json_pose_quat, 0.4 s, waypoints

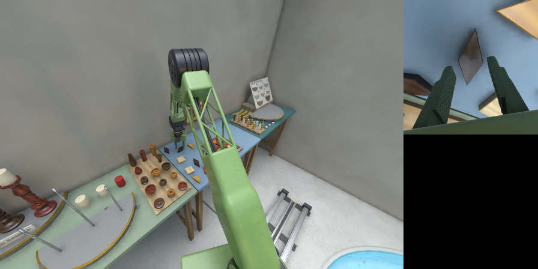R 835 173 26, 0 -1 -100, -27 -96 1, 47. Base. Head -12 36. Camera 26 176 721, 79 -17 -58, -21 -98 0
{"arm": {"position": [0.835, 0.173, 0.026], "rotation": [0.004, 0.991, -0.136, 0.001], "gripper": 0.047}, "base": [0.000, 0.000, 0.000], "head": [-0.212, 0.622]}

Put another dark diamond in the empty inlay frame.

{"arm": {"position": [0.835, 0.173, 0.014]}, "head": [-0.210, 0.622]}
